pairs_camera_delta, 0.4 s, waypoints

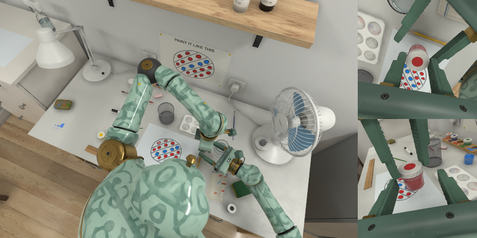R 118 125 854, -77 -47 42, 62 -70 36, 64. L 104 108 829, -3 46 89, -22 86 -45, 37. Base. Camera 1700, 1 -46 -89

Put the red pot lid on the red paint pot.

R: position x=+0 y=+0 z=+0 rotation rx=-0.1 ry=+0.2 rz=+0.5 | L: position x=+3 y=+1 z=+0 rotation rx=-0.2 ry=+0.2 rz=-0.3 grip=-10 | base forward=+0 left=+0 turn_left=+0.0
